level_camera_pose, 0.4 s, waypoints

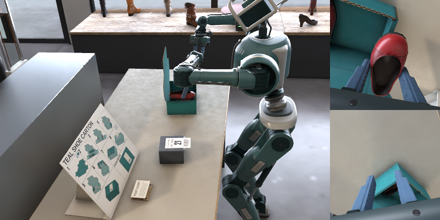R 142 869 2043, -13 97 -21, 82 -1 -57, 35. L 33 926 1690, -35 94 -2, 2 -2 -100, 51. Base. Camera 1060, -4 52 86, 100 7 0
R536717761487597479582499443035 L508731672465594498502498400051 B500500500

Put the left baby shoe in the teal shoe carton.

L507733695465594502492499400046
